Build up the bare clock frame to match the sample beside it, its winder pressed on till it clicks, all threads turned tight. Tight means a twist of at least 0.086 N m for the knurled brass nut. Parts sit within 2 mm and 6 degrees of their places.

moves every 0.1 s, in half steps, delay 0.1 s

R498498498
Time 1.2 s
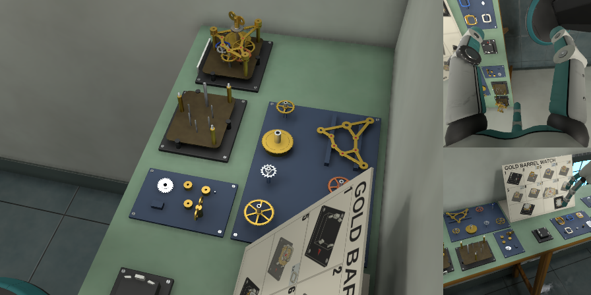C552 R416585322500600500470500595158t500410647i585472647m553573647r447573647l415472647e333464330

B503501500
B509503500
R502500500 B518505500
B528508500
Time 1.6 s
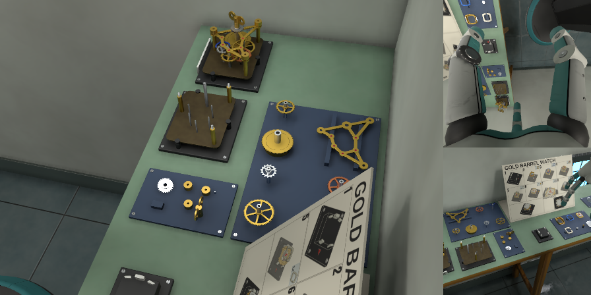C552 R419585324500600500470500595158t500410647i585472647m553573647r447573647l415472647e337464332

B536510500
B542512500
B546514500
B549515500
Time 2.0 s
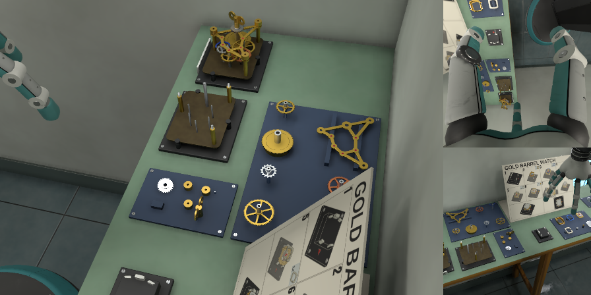C552 R435585334500600500470500595158t500410647i585472647m553573647r447573647l415472647e352464342

B550514500
B549514500
B547514500
B543513500
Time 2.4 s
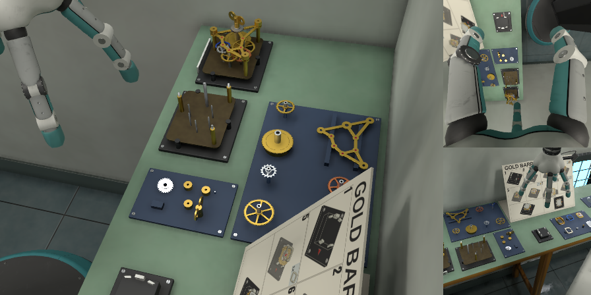C552 R454585347500600500470500595158t500410647i585472647m553573647r447573647l415472647e371464355

B536510500
B529508500
B521506500
B512504500
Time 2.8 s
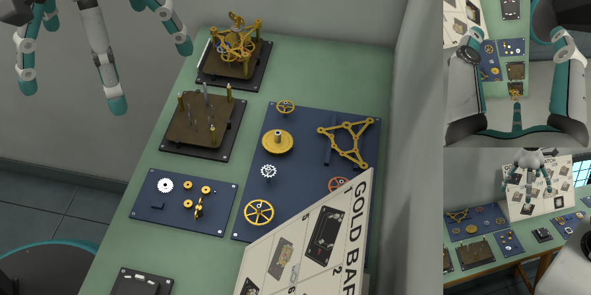C552 R465585354500600500470500595158t500410647i585472647m553573647r447573647l415472647e382464362

hold
hold
hold
hold
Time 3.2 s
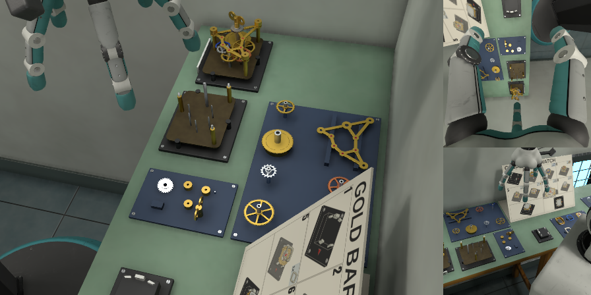C552 R465585355500600500470500595158t500410647i585472647m553573647r447573647l415472647e383464363

hold
R500500500
hold
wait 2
R498506498e500508500
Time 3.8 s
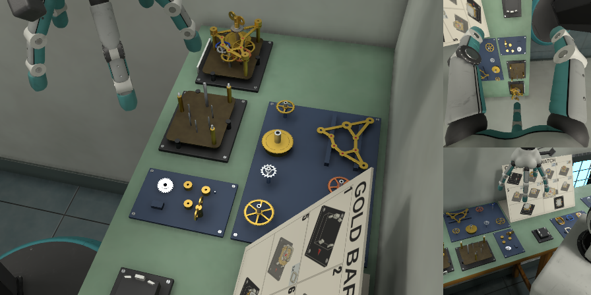C552 R466585355500600500470500595158t500410647i585472647m553573647r447573647l415472647e383464363

R498520498e500520500
R500534498e500534500
R500544500e502542500
R498552500e506544498
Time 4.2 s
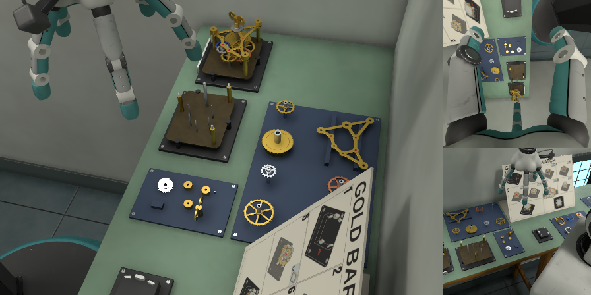C552 R466591355500600500470500595158t500410647i585472647m553573647r447573647l415472647e383470363

R498548498e504542500
R498540498e500542500
R498540498e500542500
R498540500e500542500
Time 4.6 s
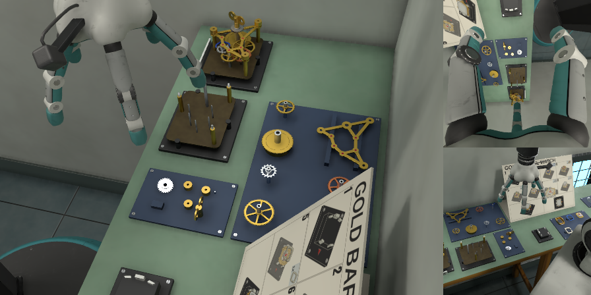C552 R466601355500600500470500595158t500410647i585472647m553573647r447573647l415472647e384480363

R500540500e500542500
R500540498e500542500
R498538498e498542500
R498528498e492540501
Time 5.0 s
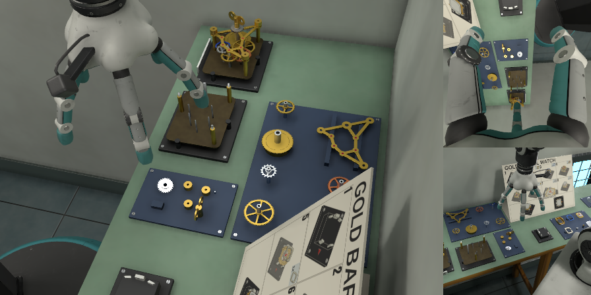C552 R466610355500600500470500595158t500410647i585472647m553573647r447573647l415472647e384489363

R498512500e492526501
hold
hold
hold
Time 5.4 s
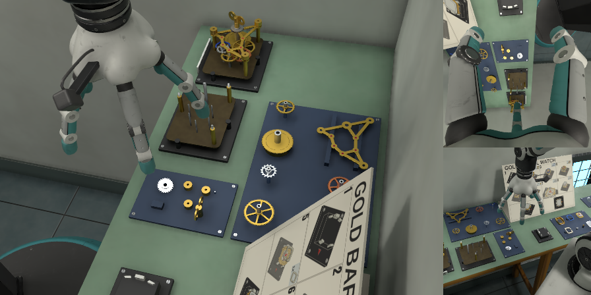C552 R466613355500600500470500595158t500410647i585472647m553573647r447573647l415472647e383492363

hold
R502504500500504500500t500501500i499500500l501500500
R506506502500508500500t500504501i494502502m496495502r504495502l506502502
R514510507500512500500t500514504i480507506m488483506r512483506l520507506
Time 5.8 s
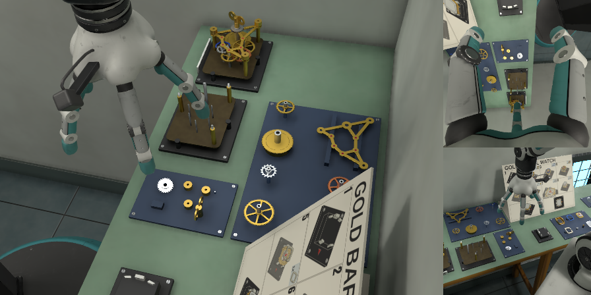C552 R466614355500600500472500596158t500411647i585472647m553573647r447573647l415472647e384492363

R519516511500516500500t500502500i499501500m499498500r501498500l501501500
R521518513500520500500t500500498i501500497m501501497r499501497l499500497
R521518513500522500500t500498497
R521518513500522498500t500502499i500500498m500500498r500500498l500500498
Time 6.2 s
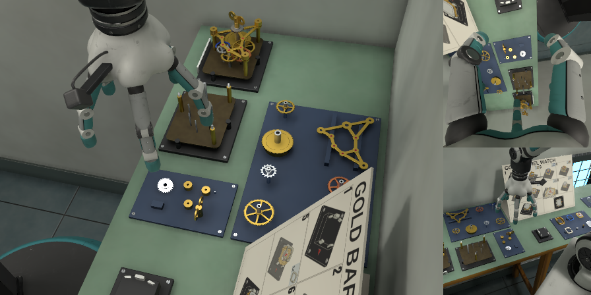C552 R471617358499600500485500599150t500416647i578475648m548567648r452567648l422475648e390493363

R523518514500522498500t500505500i497501500m498497500r502497500l503501500
R523516514500522500500t500505500i495501500m497496500r503496500l505501500
R521518513500522500500t500506501i493502502m495494502r505494502l507502502
R521518511502522498500t500516502i477507503m486480503r514480503l523507503
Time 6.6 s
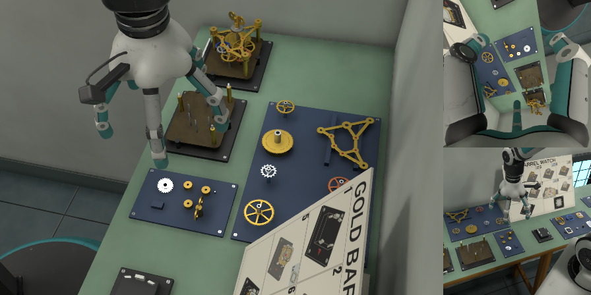C552 R476621361499600499502501600141t500422647i575476647m546564647r454564647l425476647e397495364

R521518511502522498500t500499500i499500500m499499500r501499500l501500500
R521518513500522500500t500498499i502500498m501501498r499501498l498500498
R523518516500522500500t500498498i504499497m502503497r498503497l496499497
R521518513500522500500t500503499i500500498m500500498r500500498l500500498
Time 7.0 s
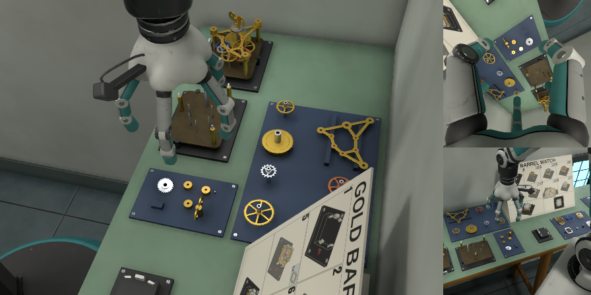C552 R481625364500600500519500598130t500425647i568478648m542558648r458558648l432478648e404498364

R521518511500522500500t500506500i497501500m498497500r502497500l503501500
R521518513500522498500t500507500i495501500m497496500r503496500l505501500
R521516513500522498500t500510501i488504501m492489501r508489501l512504501
R521516513500522500500t500519499i473509498m483477498r517477498l527509498
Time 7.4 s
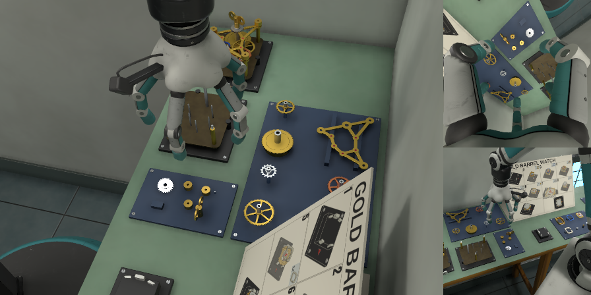C552 R486630368500600500535500594118t500433647i564479647m539554647r461554647l436479647e410500366

R523516514500522500500t500498500i500500499m500501500r500501500l500500499
R521518513500522498500t500495500i505498500m503504500r497504500l495498500
R521518513502522498500t500496500i506498500m504505500r496505500l493498500
R521518513502522500500i498501500m499498500r501498500l502501500
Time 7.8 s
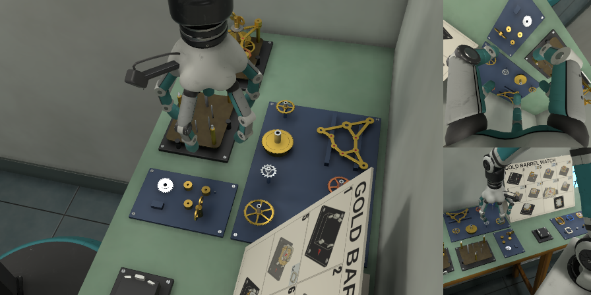C552 R491634371500600500550500586106t500436647i557481647m535548647r465548647l443481647e416504367

R521518511500522500500t500505500i495502500m497496500r503496500l505502500
R521518511500522500500t500505500i495502500m497496500r503496500l505501500
R521516513500522498500t500506500i495501500m497496500r503496500l505501500
R521516513500522498500t500505500i495501500m497496500r503496500l505501500
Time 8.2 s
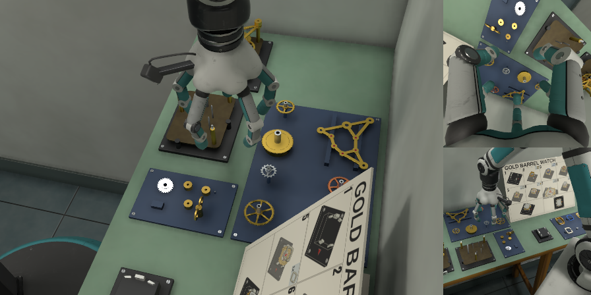C552 R496638374499600500564500576096t500442647i552483647m532544647r468544647l447483647e422507368

R523516514500522500500t500505500i495501500m497496500r503496500l505502500
R521518513500522500500t500505500i495502500m497496500r503496500l505502500
R521518513500522498500t500505500i495502500m497496500r503496500l505502500
R521518513500522498500t500505500i495502500m497496500r503496500l505502500
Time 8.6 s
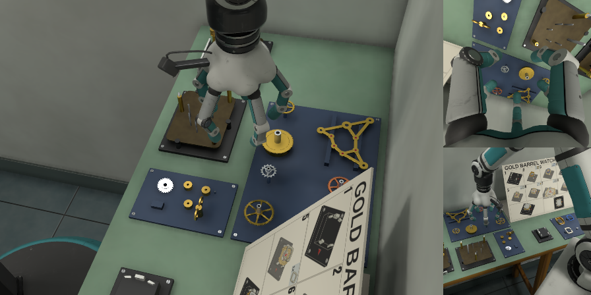C552 R501642377500600500576501564084t500448647i547485647m529540647r471540647l453485647e427511370

R521518513500520500500t500505500i495502500m497495500r503495500l505502500
R523516514500520500500t500506500i495502500m497496500r503496500l505502500
R523518514502522500500t500506500i495502500m497496500r503496500l505502500
R521518513502522498500t500506500i495501500m497496500r503496500l505501500
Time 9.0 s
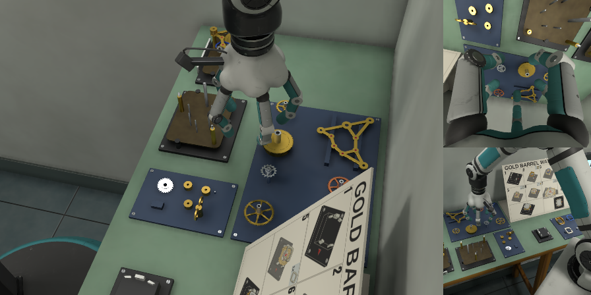C552 R507646381500600500586501551071t500455647i541487647m525535647r475535647l459487647e432516372

R521516511500522498500t500506500i495501500m497496500r503496500l505501500
R521516511500522500500t500506500i495501500m497496500r503496500l505501500
R521518513500522500500t500506498i492503498m494493497r506493497l508503498
R521520513500522498500t500516494i478507491m486481491r514481491l522507491
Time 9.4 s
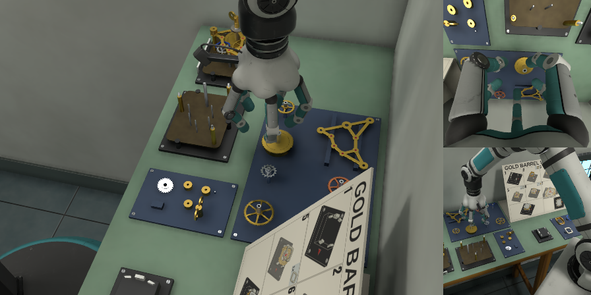C552 R512650384499600500593501536058t500463647i535488647m522530647r478530647l465488647e436521374

R521522513500520498500t500502500i499501500m499498500r501498500l501501500
R517524511500518500500t500501502i502499503m502502503r498502503l498500503
R512526507500514500500t500499501i500500501m500500501r500500501l500500501
R506518502t500499501i502499501m501502501r499502501l498499501
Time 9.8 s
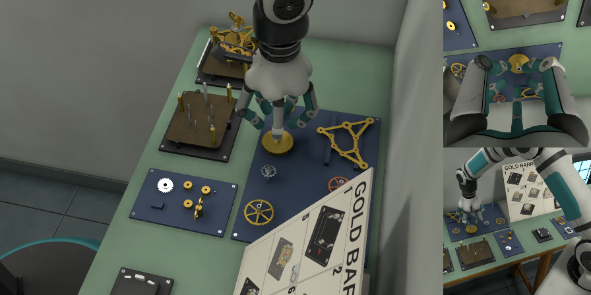C552 R516656387500600500598501522045t500469646i529491646m518524646r482524646l471491646e441527375

R500510500t500500501l499499501
R498504498t500499501
hold
hold
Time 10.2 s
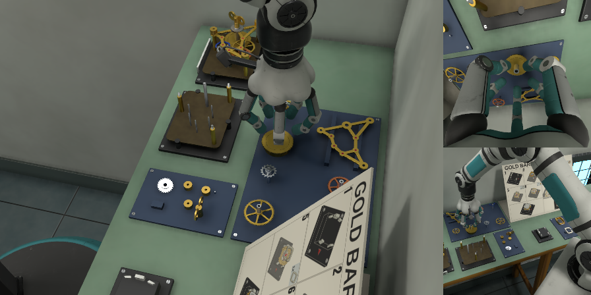C552 R517658387500600500598500520045t500469647i529490646m518525646r482525646l471490647e441528375

hold
hold
hold
R498496498
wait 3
R496502498
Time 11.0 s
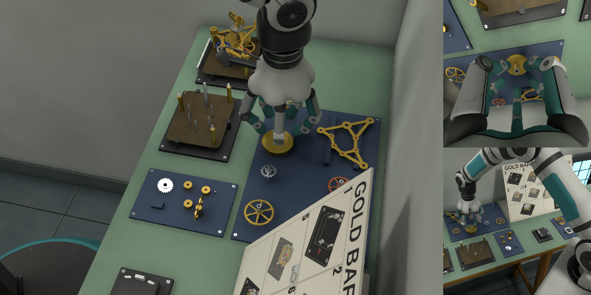C552 R517658387500600500598500520046t500469647i530490646m518525646r482525646l471490647e441528375

R496504498t500504499i496501499m498497499r502497499l505502498
R496510498t500501500i500500501m500500501r500500501l502501500
R498514500t500504500i497501501m498497501r502497501l504502500
R498516500t500504501i497501501m498497501r502497501l503501501
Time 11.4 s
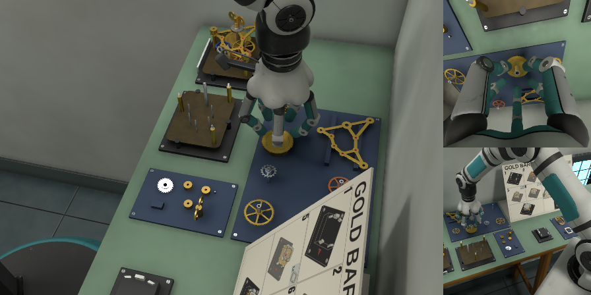C552 R516661387500600500598500520043t500471646i528490647m517524647r483524647l473491646e442529375

R498514498t500505500i495502500m497496500r503496500l504501500
R496514498t500505500i495502500m497495500r503495500l505501500
R498516498t500505500i495502500m497495500r503495500l505502500
R498512500t500501499i498501499m499498499r501498499l501501499
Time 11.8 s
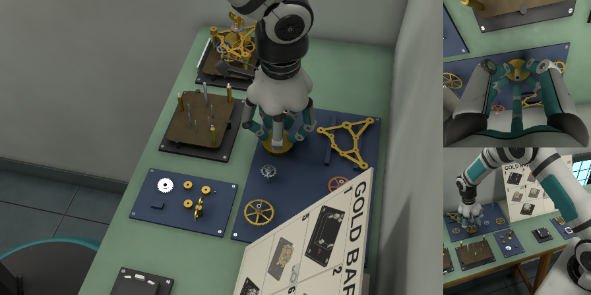C552 R516664387500600500598500520030t500478647i523493647m514519647r486519647l479493647e443531376

R498506500t500505498i493502497m496494497r504494497l506502497
Rt500501500i498501500m499499500r501499500l501500500
Rt500501500i498501500m499498500r501498500l502500500
Rt500503499i495502498m496496498r504496498l505502498
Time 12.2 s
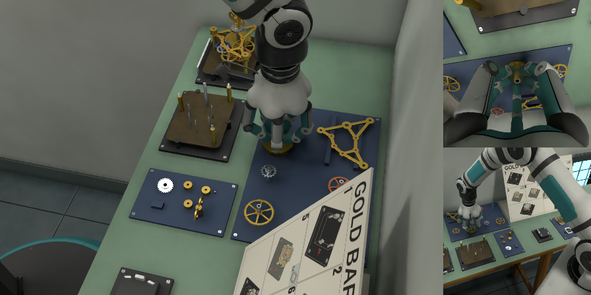C552 R516665387500600500598500520024t500480646i519494646m512516646r488516646l481494646e444531376

R500498498t500501501i499500501m499499501r501499501l501500501
Rt500504501i497501501m498498501r502498501l503501501
Rm499498501r501498501
Rt500505500i496501500m497496500r503496500l504501500
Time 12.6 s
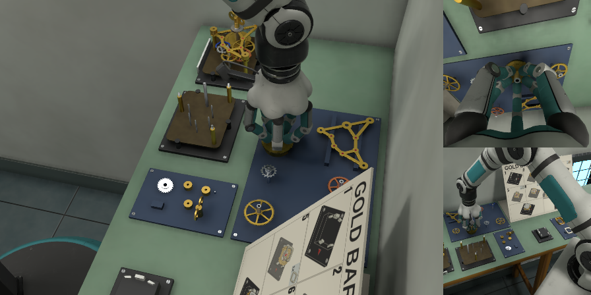C552 R516665387500600500598500520015t500484647i516495647m509513647r491513647l485495646e444531376

Rt500505500i495501500m497496500r503496500l504501500
Ri495501500l504501500
Rt500503498i495502497m497496497r503496497l504502497
Rt500506496i492503494m495492494r505493494l508503495
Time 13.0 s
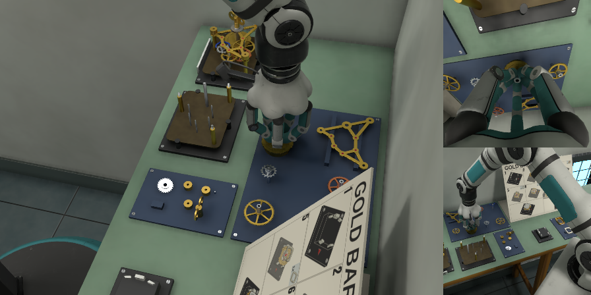C552 R516665387500600500598500520009t500488647i512496647m507510647r493510647l488496646e444531376

R498498498t500506496i491503494m494492494r506492494l508503495
Rt500505497i494502496m496494496r504494496l506502497
hold
hold
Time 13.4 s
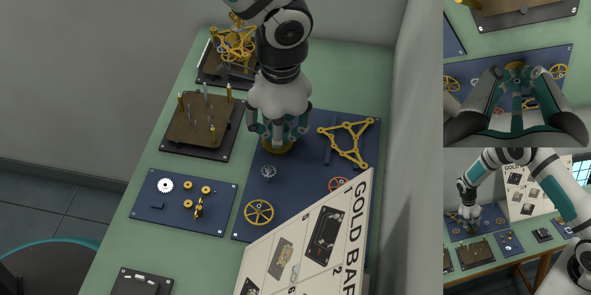C552 R516665387500600500598500520007t500488646i512496646m507509646r493509646l489496645e444531376

R498492498
R498488498
R498482500
R498476500
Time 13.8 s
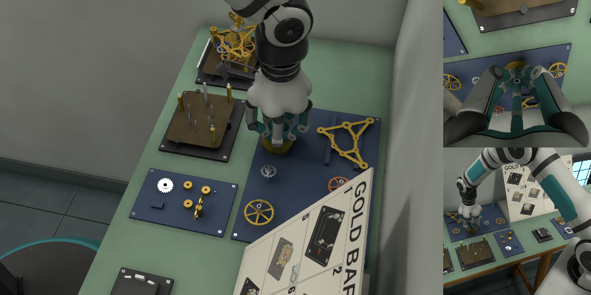C552 R516663387500600500598500520007t500488646i512496645m507509646r493509646l489496645e443530376

R494474502
R488474505t500506497i493503496m495494496r506494496l507501496
R475468516i491503495m494493495r506493495l509502495
R458460527t500507496m494492494r507492494l510502494
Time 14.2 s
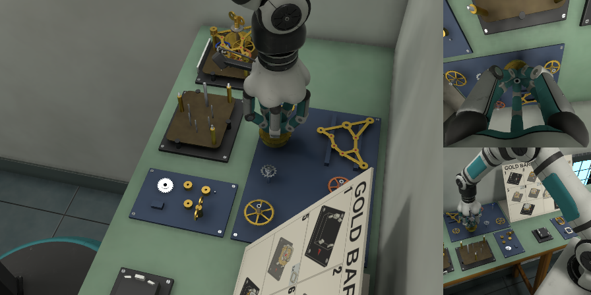C552 R514658389500600500598500520007t500488646i512496645m507509646r493509646l489496645e440526376

R441456538i490503495
R429456545500502500500l509502495
R426458549
R426460549
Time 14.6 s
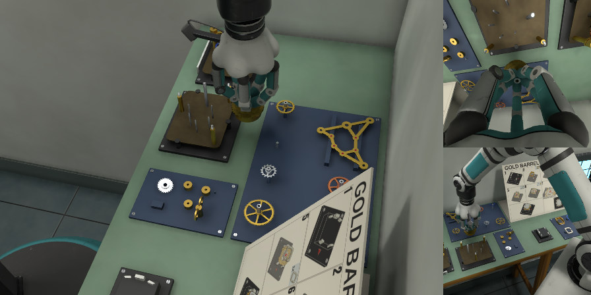C552 R499649398501600499598499519007t500488646i511496646m507509645r493509645l489496645e429515380

R429466547
R433472544
R450484533
R466496522
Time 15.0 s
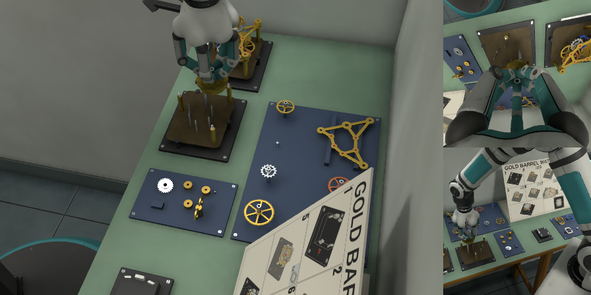C552 R486643408501600499598499519007t500488646i511496646m507509645r493509645l489496645e419508383

R483502509
R494502502
hold
hold
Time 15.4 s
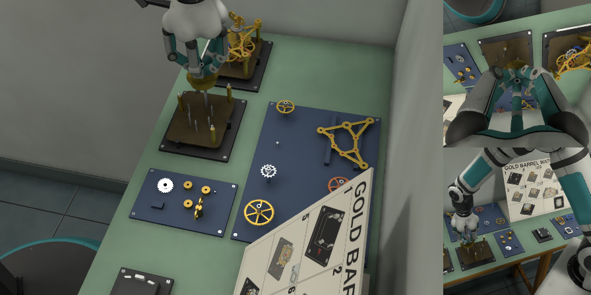C552 R483644410500600500598500519007t500488646i511496646m507509645r493509645l489496645e418507383

hold
R500500498
R500504498
R498506498
R498508498
R498508498
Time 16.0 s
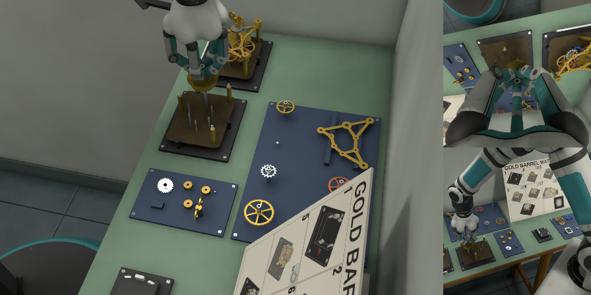C552 R484646410500600500598500519007t500488646i511496646m507509645r493509645l489496645e419508384

R498506498
hold
Ri490503494m494492495r507493495
hold
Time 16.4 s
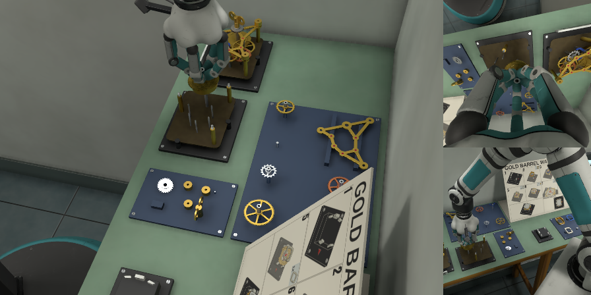C552 R484647410500600500598500519007t500488646i511496646m507509645r493509645l489496645e420509384

hold
R500508498
R498520498
R498534496
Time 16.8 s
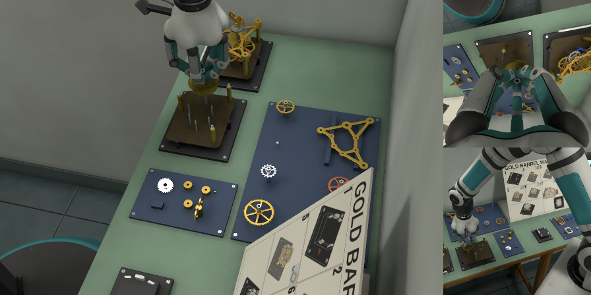C552 R484649410500600500598500519007t500488646i511496646m507509646r493509646l489496645e421510385

R498544496
R498546498
R496540498
R496526496
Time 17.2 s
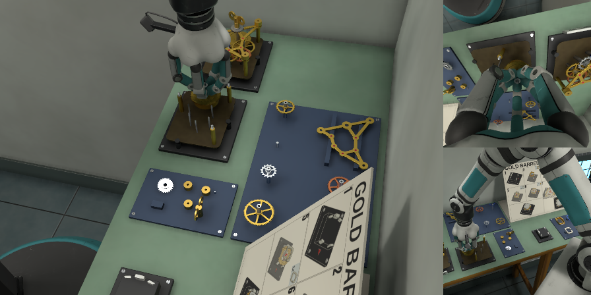C552 R484659410500600500598500519007t500489645i511496646m507509646r493509646l489496645e427515387

R496514496t500505497i493503495m495494495r506494495l507501496
Rt500502499i497501499m498498499r502498499l502500499
Rt500499500i500499500m501500500r499500500l499500500
Ri500499500
Rt500499500i501499500m500500499r500500499l499500500
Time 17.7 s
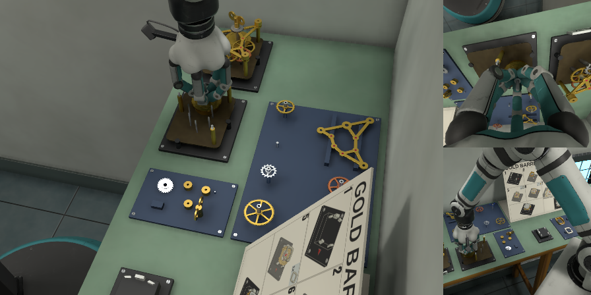C552 R484661410500600500598500519011t500487646i513495646m508511647r492511646l488496645e428516387

Rt500499500m500500499r500501500l499499500
Rt500497500i502499500m501502500r499502500l498499500
Rt500498500m501502500
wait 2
Rt500499500i501500500m501501500r499501500l499500500
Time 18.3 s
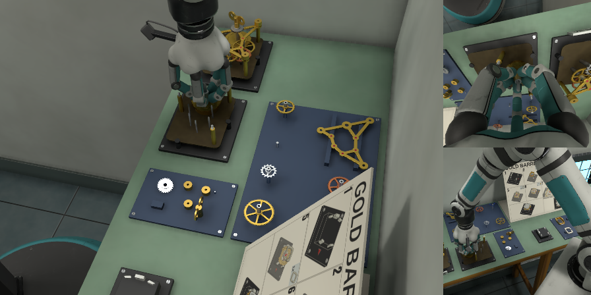C552 R484661410500600500598500519016t500484646i515495646m510514646r491513646l485495646e428516387

Rt500498501i501500500l498500501
Rr499501500
Ri501500500r499501500l498499501
Rt500499500
hold
R500492498
R498484498
R498470498
